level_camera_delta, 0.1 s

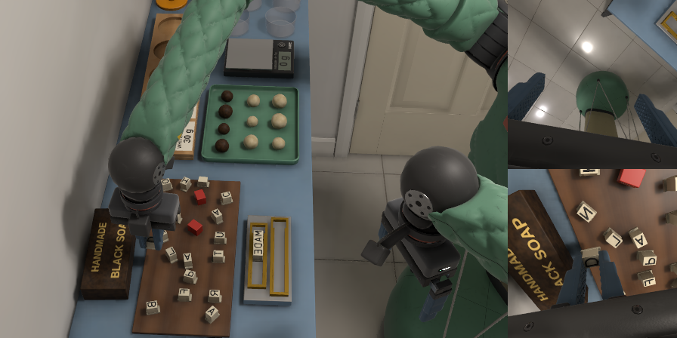R -178 970 667, 0 100 -1, 99 0 -14, 17. L 221 787 481, 0 100 0, -36 0 93, 110. Camera 1038, 1 76 66, 100 -1 0

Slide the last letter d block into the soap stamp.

R518489506500466500483 L500500500500500500500
